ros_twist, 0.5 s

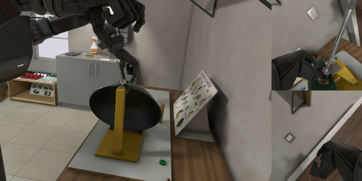R 602 -283 508, 64 0 -77, 77 0 64, 10, tips 14 23 90, 14 56 92, 5 36 62, -9 34 55, -18 33 50. L 537 99 319, 0 0 -100, -100 -7 0, 4, tips 13 -27 105, 13 -52 105, 6 -35 60, -9 -34 54, -18 -33 48. Base. Camera 661 -631 538, -12 94 -33, 99 15 8

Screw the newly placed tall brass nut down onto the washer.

right_twist: {linear: {x: 0.000, y: 0.001, z: 0.001}, angular: {x: 0.00, y: 0.00, z: 0.00}}
right_gripper: {position: 0.010}
right_thumb: {thumb_x: 0.000, thumb_y: 0.000, thumb_z: 0.000}
right_index: {index_x: 0.000, index_y: 0.000, index_z: 0.000}
right_middle: {middle_x: 0.000, middle_y: 0.000, middle_z: 0.000}
right_ring: {ring_x: 0.000, ring_y: 0.000, ring_z: 0.000}
right_little: {little_x: 0.000, little_y: 0.000, little_z: 0.000}
left_twist: {linear: {x: 0.000, y: 0.001, z: 0.000}, angular: {x: 0.00, y: 0.00, z: 0.00}}
left_gripper: {position: 0.000}
left_thumb: {thumb_x: 0.000, thumb_y: -0.016, thumb_z: 0.000}
left_index: {index_x: 0.002, index_y: 0.009, index_z: 0.000}
left_middle: {middle_x: -0.002, middle_y: -0.002, middle_z: 0.005}
left_ring: {ring_x: 0.000, ring_y: 0.000, ring_z: 0.002}
left_little: {little_x: 0.001, little_y: 0.000, little_z: 0.002}
cmd_vel: {linear: {x: 0.000, y: 0.000}, angular: {z: 0.000}}
